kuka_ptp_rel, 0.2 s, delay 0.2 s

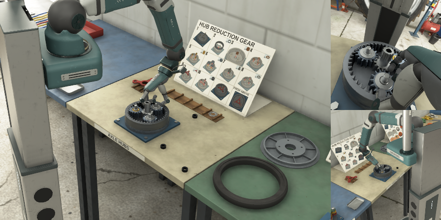R joints -23 80 76 66 -147, 416 114 56, -3 -37 -93, -100 6 1, 28, tips 16 17 107, 16 77 107, 6 43 74. Torso joints 872. Base. Camera -263 -1368 1084, 37 76 -54, 91 -42 3

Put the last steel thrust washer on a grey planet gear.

PTP_REL {A1 0.69, A2 -3.11, A3 2.05, A4 -1.49, A5 5.25}
GRIP(28.2)
